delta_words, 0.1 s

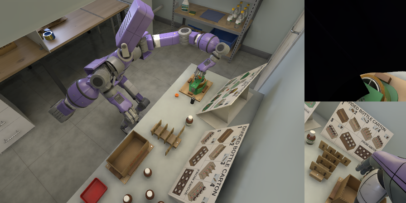R -148 697 442, 0 100 0, 80 0 -60, 96, tips 15 -12 123, 21 106 124, 4 106 125, -13 107 122. L 311 831 824, 0 100 -2, 91 1 41, 32, tips 15 -23 125, 23 -70 125, 7 -71 126, -10 -40 66. Base. Camera 935, -3 81 59, 100 3 0

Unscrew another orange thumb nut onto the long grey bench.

R right 0t500500500 L down 1 tipaway 1 cw 17 close 1t500500500m500500500r500500500
